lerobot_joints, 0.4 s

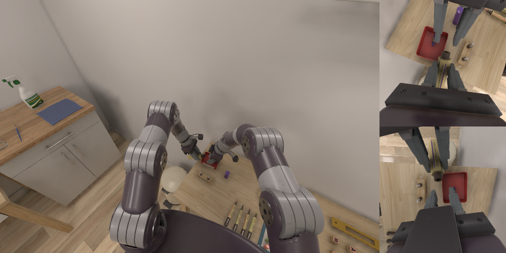R joints -24 53 17 76 35 30 -96, 492 75 88, 1 32 -95, 100 0 2, 31. L joints 10 52 21 81 49 43 39, 490 150 83, 0 -52 -85, -100 -1 1, 27. Torso joints 809. Base. Camera 19 28 845, 64 23 -73, 34 -94 0
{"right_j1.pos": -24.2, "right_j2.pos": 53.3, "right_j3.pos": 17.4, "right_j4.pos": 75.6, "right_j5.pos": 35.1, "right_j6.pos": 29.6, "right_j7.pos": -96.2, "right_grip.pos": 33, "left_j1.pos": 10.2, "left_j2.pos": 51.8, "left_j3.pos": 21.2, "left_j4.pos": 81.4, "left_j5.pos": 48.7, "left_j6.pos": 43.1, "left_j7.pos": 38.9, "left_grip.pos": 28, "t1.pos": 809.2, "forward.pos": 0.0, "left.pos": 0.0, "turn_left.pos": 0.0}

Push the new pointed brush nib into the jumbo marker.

{"right_j1.pos": -36.4, "right_j2.pos": 53.1, "right_j3.pos": 14.4, "right_j4.pos": 81.4, "right_j5.pos": 5.8, "right_j6.pos": 29.1, "right_j7.pos": -59.3, "right_grip.pos": 33, "left_j1.pos": 10.2, "left_j2.pos": 51.8, "left_j3.pos": 21.2, "left_j4.pos": 81.4, "left_j5.pos": 48.7, "left_j6.pos": 43.1, "left_j7.pos": 38.9, "left_grip.pos": 0, "t1.pos": 809.2, "forward.pos": 0.1, "left.pos": -0.1, "turn_left.pos": 0.0}
